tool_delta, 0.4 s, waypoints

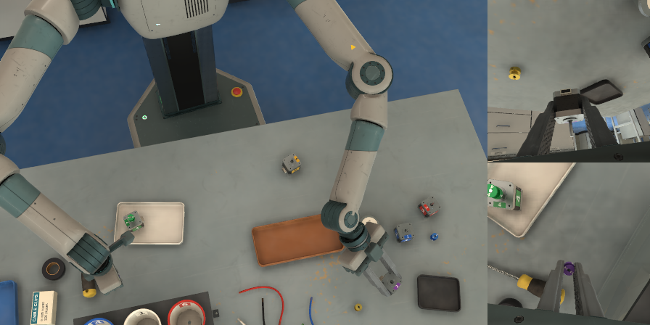R -339 1403 271, 0 100 0, 49 0 -87, 17. L 366 1394 252, 57 67 -48, 65 0 76, 41. Base. Camera 2270, 0 92 39, 100 0 0

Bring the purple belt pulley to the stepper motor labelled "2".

R624490469500501499484 L545462384537500534460 B501500500
